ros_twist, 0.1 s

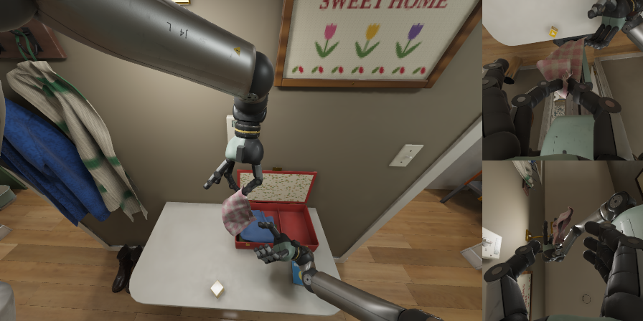R 395 -57 279, -1 75 66, -100 -1 -1, 61, tips 0 -41 145, 23 37 147, 0 37 146, -23 37 146. L 423 18 488, -33 8 -94, -24 -97 0, 1, tips 0 12 144, 23 -78 145, 0 -6 144, -23 -89 140. Base. Camera 140 3 824, 77 4 -64, 5 -100 0

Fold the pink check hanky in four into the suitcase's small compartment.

right_twist: {linear: {x: 0.003, y: 0.047, z: 0.008}, angular: {x: 0.38, y: 0.01, z: 0.01}}
right_gripper: {position: 0.056}
right_thumb: {thumb_x: 0.000, thumb_y: 0.000, thumb_z: 0.000}
right_index: {index_x: 0.000, index_y: 0.000, index_z: 0.000}
right_middle: {middle_x: 0.000, middle_y: 0.000, middle_z: 0.000}
right_ring: {ring_x: 0.000, ring_y: 0.000, ring_z: 0.000}
left_twist: {linear: {x: 0.010, y: 0.009, z: 0.014}, angular: {x: 0.01, y: 0.02, z: -0.46}}
left_gripper: {position: 0.000}
left_thumb: {thumb_x: 0.000, thumb_y: 0.000, thumb_z: 0.000}
left_index: {index_x: 0.000, index_y: 0.000, index_z: 0.000}
left_middle: {middle_x: 0.000, middle_y: 0.000, middle_z: 0.000}
left_ring: {ring_x: 0.000, ring_y: 0.000, ring_z: 0.000}
cmd_vel: {linear: {x: 0.000, y: 0.000}, angular: {z: 0.00}}
